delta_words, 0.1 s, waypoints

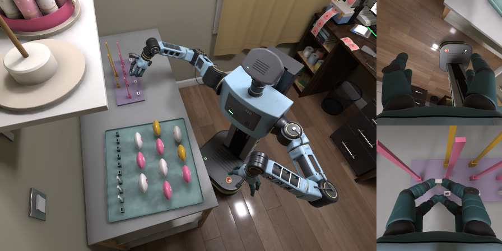R -290 1025 971, -58 80 -17, -28 1 96, 7, tips 19 -12 130, 19 11 131, -19 5 131, -19 -6 130. L 287 1017 323, 0 100 0, -70 0 71, 112, tips 19 66 131, 19 -66 131, -19 -66 131, -19 66 131. Base. Camera 1157, 3 86 52, 100 -3 0

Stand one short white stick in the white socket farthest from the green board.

R left 28 down 6 away 114 cw 3 tipleft 1 close 7t500510496i500483492m500484491r500515492 L right 0 tipaway 0 B500500500
